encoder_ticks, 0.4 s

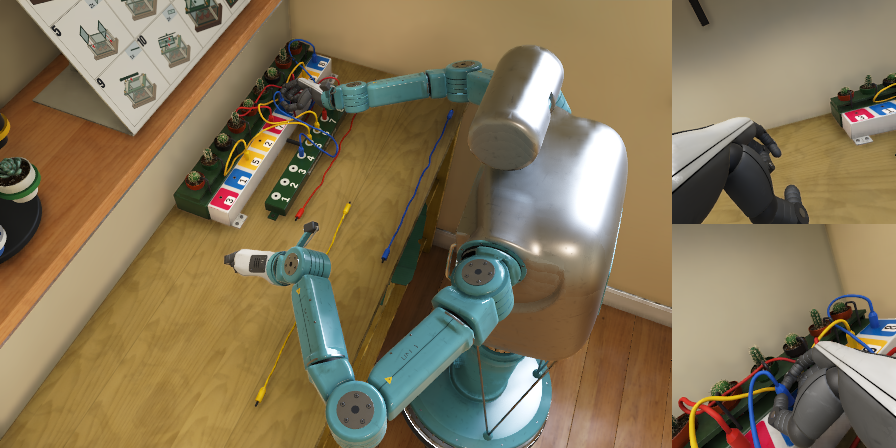R joints 63 41 -63 78 1 -33 146, 747 -260 873, 70 59 -40, 63 -77 -3, 1, tips 18 36 106, 19 58 109, 7 46 63. L joints 82 71 -72 127 45 -63 89, 538 260 938, 22 -35 -91, -94 -32 -10, 28, tips 16 -17 107, 16 -77 107, 7 -44 74. Torso joints 225. Base. Camera 120 816 2035, 23 -54 -81, -92 -39 0
2769,2519,1331,2937,2055,1670,3710,1,18,36,106,19,58,109,7,46,63,2978,2859,1225,3494,2565,1337,3064,28,16,-17,107,16,-77,107,7,-44,74,225,0,0,2048

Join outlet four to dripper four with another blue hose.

2766,2514,1318,2926,2070,1666,3693,0,20,55,94,22,38,95,7,46,63,2979,2856,1225,3492,2566,1335,3063,28,16,-17,106,16,-76,107,7,-44,74,224,0,0,2048
